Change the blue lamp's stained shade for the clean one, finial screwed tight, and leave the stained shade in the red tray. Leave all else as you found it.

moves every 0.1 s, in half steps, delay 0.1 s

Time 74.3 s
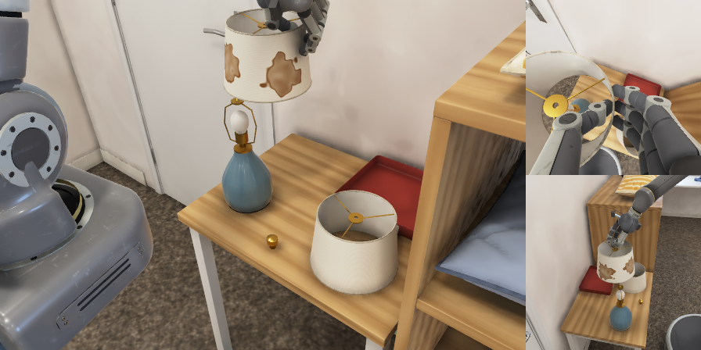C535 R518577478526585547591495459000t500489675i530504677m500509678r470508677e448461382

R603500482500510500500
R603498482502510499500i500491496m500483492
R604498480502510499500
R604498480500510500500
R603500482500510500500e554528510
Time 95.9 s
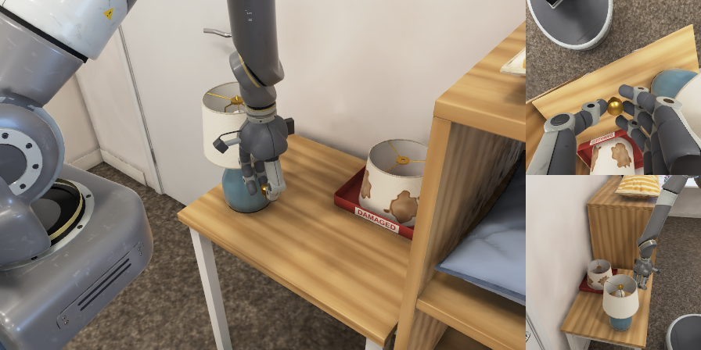C535 R492640445501600501453500588023t500477676i530518677m500524679r470516677e487485391

R498394510498428501500i500502500m500493498r500502500
R495398513498424501500t500502499i500502500m500494498r500502500
R493404520498420501500t500502499m500495498
R492412527498416501500t500503499m500493498
R491422534498412501500t500505498i500499500m500492498r500499500
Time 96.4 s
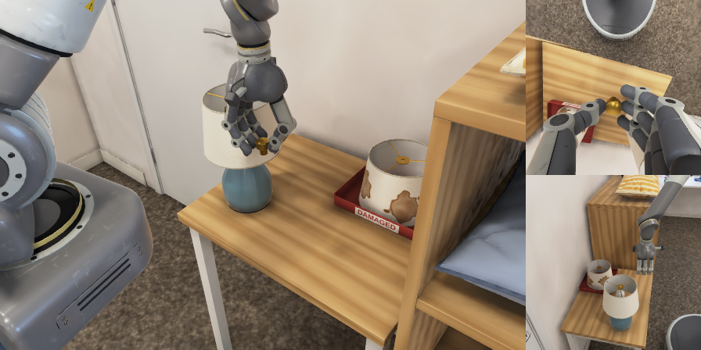C535 R491615447501600500410501543024t500476676i530520677m500523679r470519677e485476377

R487434542498410501500t500508497i500498499m500491497r500498499
R484450550500410500500
R481464558501412502500t500507498r500498500
R476478571498414501500t500508498i500498500m500490497r500498500e524536536
R470490584500418500500
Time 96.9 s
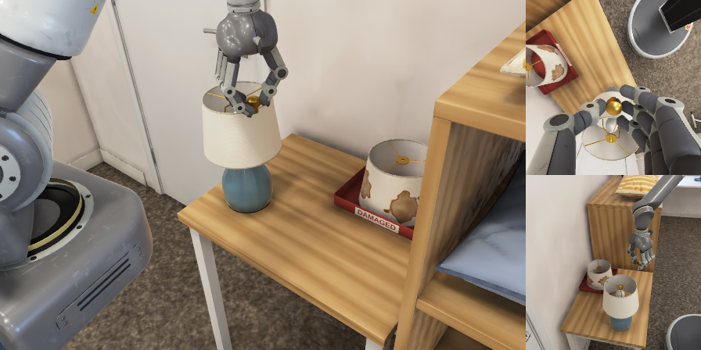C535 R487598461500600500412500453023t500477676i530519677m500523679r470517677e488479378

R469498596500430500500
R468502598500440500500t500506498m500491497
R469510591502446499500t500505498i500501500m500492497r500501500
R473518579502454499500t500503499m500492498
R481528552502472499500i500502501m500493498r500502501
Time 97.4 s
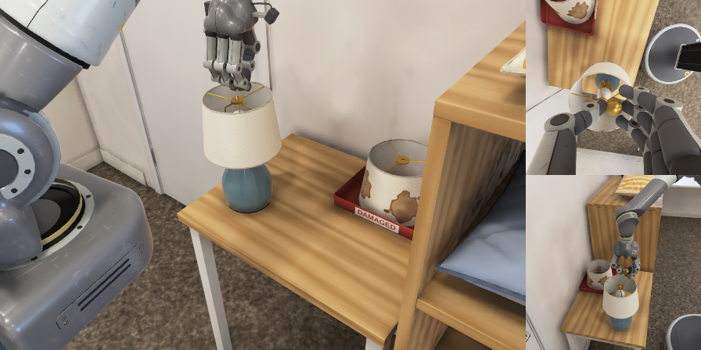C535 R479598484500600499451499413023t500477676i530517677m500523679r470516677e489490394

R491534525502488499500m500492498
R499524509m500491497
Rm500492498
Rm500493498
Rt500503499
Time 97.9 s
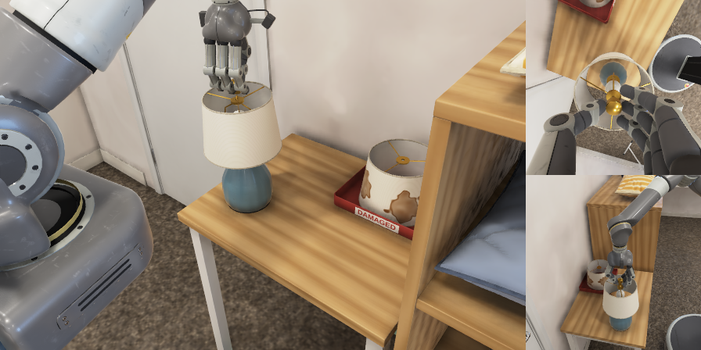C535 R477604492500600500463500407023t500476676i530519678m500523679r470518678e488496402

hold
R500502500
R498504501m500492498
R497506499
R499506498
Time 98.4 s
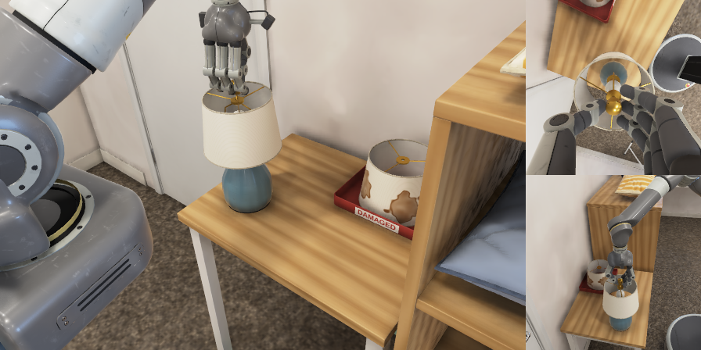C535 R476605492500600500463500407024t500476676i530519678m500522679r470518678e488497402

R502506499
R500506500
R500506500
R500504500
hold
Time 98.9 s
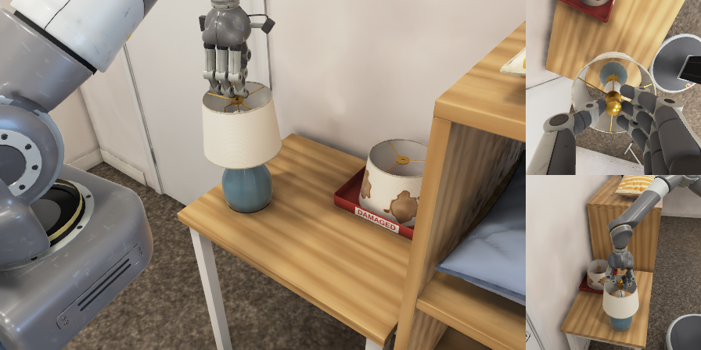C535 R476607492500600500463500407024t500476676i530519678m500522679r470518678e489497402

hold
R500504500t500505499
R500508500500506500500t500509497i500498499m500490496r500498499
R502506499500542500500t500511497i500497499m500489496r500497499
R502502499500580500500e494494502
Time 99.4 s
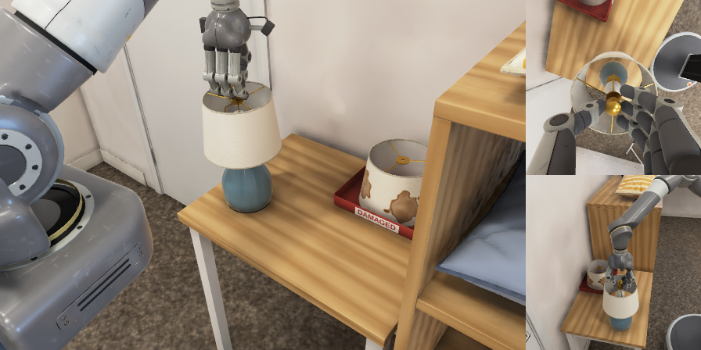C535 R476608492500600500451500413023t500476676i530518677m500522678r470516677e488497403

R502502499500598500500t500511496i500498499r500498499
R502502499500602500500t500510497
R501500497500602500500t500509497
R501500497500602500500
R501502497500600500500e486490502
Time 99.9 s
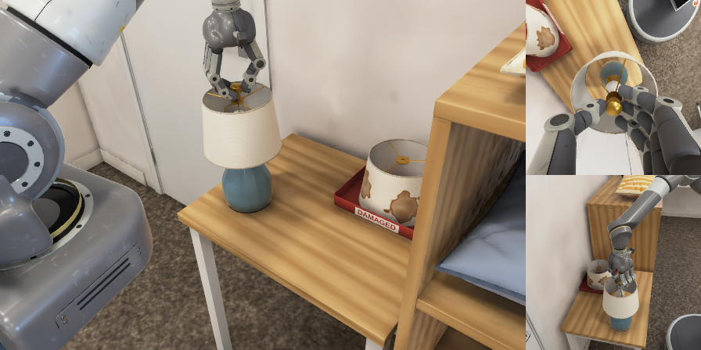C535 R477608492500600500401500489023t500477676i530516676m500523678r470514676e484494404

R501500497500600500500
R501500497500600500500
R501502497500600500500
R501500497500600500500
R499500498500600500500
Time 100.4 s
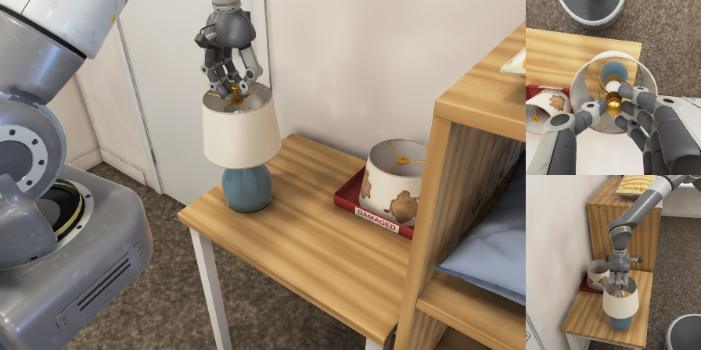C535 R477608492500600500427500568023t500477676i530516676m500523678r470514676e480491405

R499500498500602500500e480490504
R499500498500604500500
R501500497500604500500
R502500499500604500500
R500500500500606500500t500508497
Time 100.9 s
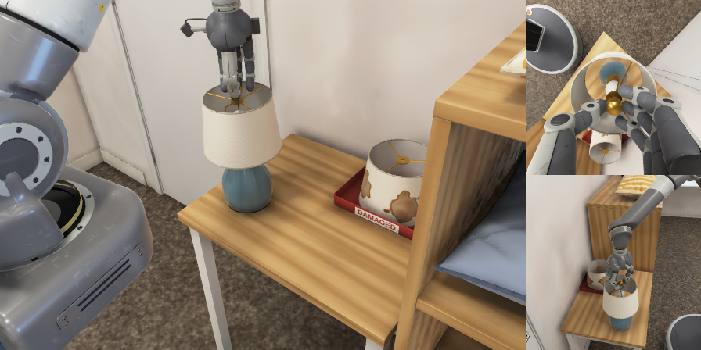C535 R477608492500600500526500597023t500477676i530516676m500523678r470514676e472488407

R502500499500606500500
R502500499500606500500m500488496e476490506
R501500497500606500500
R501500497500606500500
R500500500500604500500
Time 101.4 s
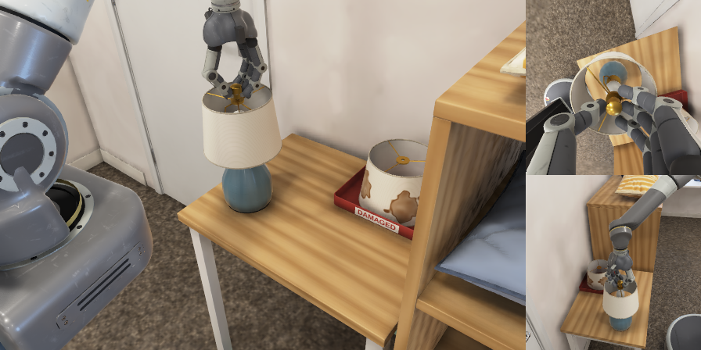C535 R477608492500600500596500529023t500477676i530516676m500523678r470514676e464485410

R500500500500604500500t500509497m500488496
R501500497500606500500
R501500497500606500500t500510497e473496507
R502500499500606500500
R502500499500606500500
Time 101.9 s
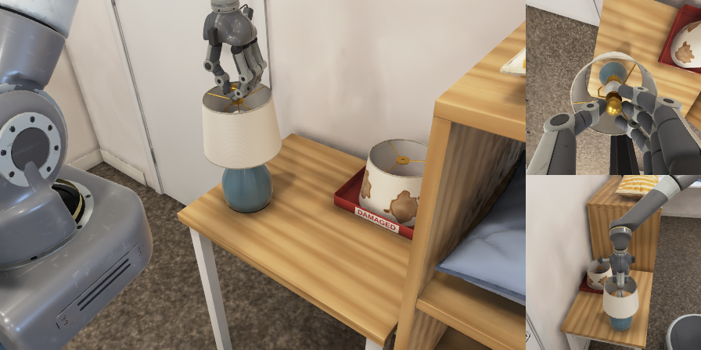C535 R476608492500600500582500442023t500477676i530516676m500522678r470514676e457484412

R499500498500604500500
R501500497500604500500
R502500499500606500500e472502510
R502500499500606500500
R501500497500606500500
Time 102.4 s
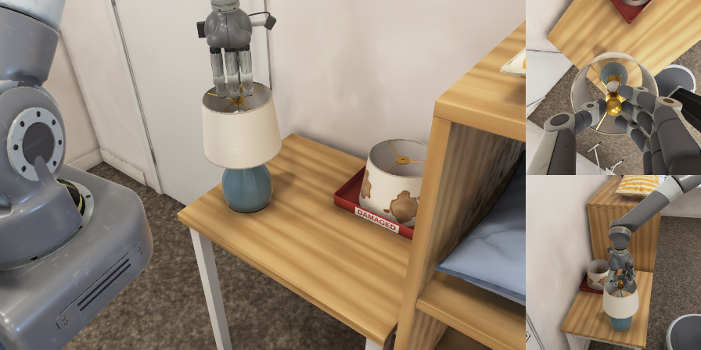C535 R476608492500600500495500400023t500477676i530516676m500522678r470514676e448484415

R501500497500584500500
R501500497498542501500
R501500497498512501500
hold
Rt500509497
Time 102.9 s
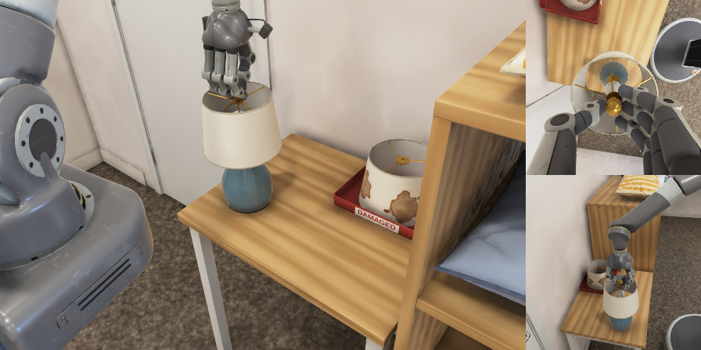C535 R476608492500600500447500415023t500477676i530516676m500523678r470514676e443485417

Rt500505498m500493498
Rt500501500m500499500
Rt500499500i500501500m500501500r500501500
Rt500498500i500503500m500503500r500503500
Rt500497499i500505500m500504499r500505500
Rt500494500i500508501m500506500r500509501
Rt500495499i500508501m500503500r500509501
Rt500497500i500506501m500501500r500507501
Ri500504501r500505501
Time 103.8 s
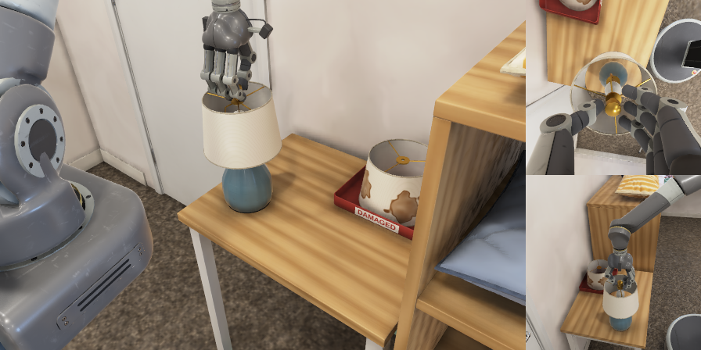C535 R477608492500600500448500415035t500470676i530524677m500529678r470523677e443485417

hold
R500500500500478500500
R500500500500436500500
R502500499500406500500
R502500499500396500500e538496486
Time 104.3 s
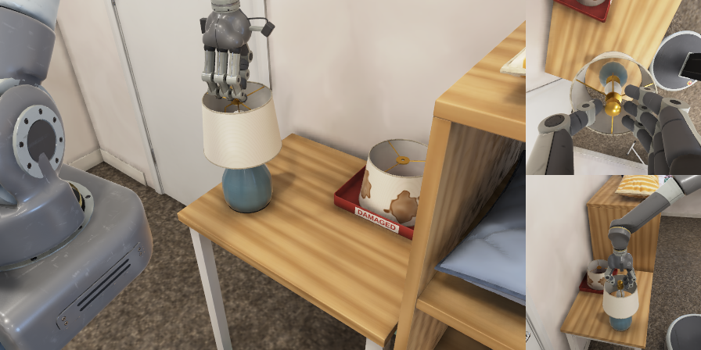C535 R477608492500600500478500403036t500469676i530527678m500528678r470527678e446484416

R500500500500394500500
R500500500500394500500
R499500498500394500500
R499500498500394500500
R500500500500394500500e538502488
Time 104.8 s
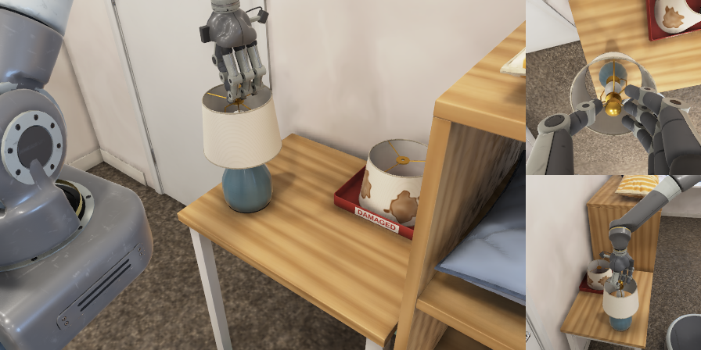C535 R477608492500600500563500423036t500469676i530527678m500528678r470527678e454484413

R500500500500394500500
R502500499500394500500
R499500498500394500500
R500500500500394500500
R500500500498396501500
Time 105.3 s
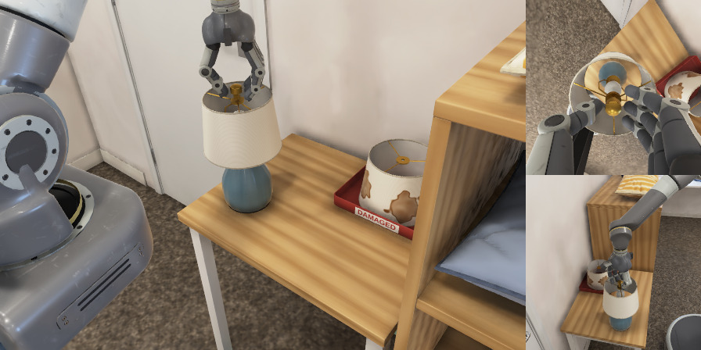C535 R476608492501600500599499514036t500469676i530527678m500528678r470527678e463485410

R502500499498396501500
R500500500500394500500e535510490
R500500500500394500500
R502500499500394500500
R500500500500394500500
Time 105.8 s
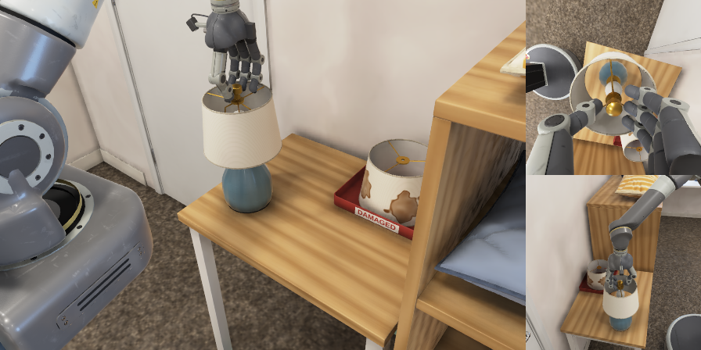C535 R477608492500600500541500591036t500469676i530527678m500528678r470527678e471487408

R497500499500394500500
R499500498498394501500
R502500499498396501500
R501502502500400500500e527516493
R500500500500400500500
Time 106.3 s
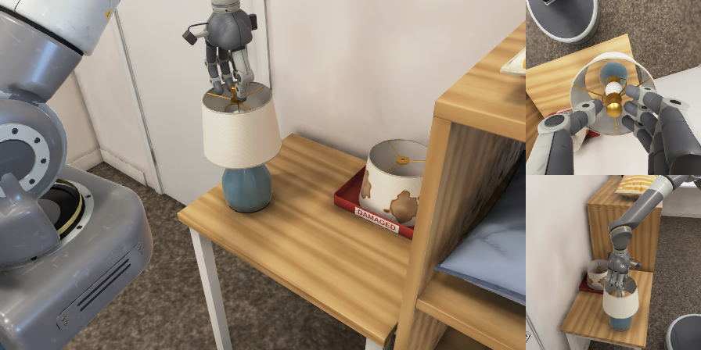C535 R477608492500600500444500583036t500469676i530527678m500528678r470527678e477490406

R499500498500400500500
R500500500500398500500
R500500500500398500500
R500500500500400500500e522514495
R499502498500400500500
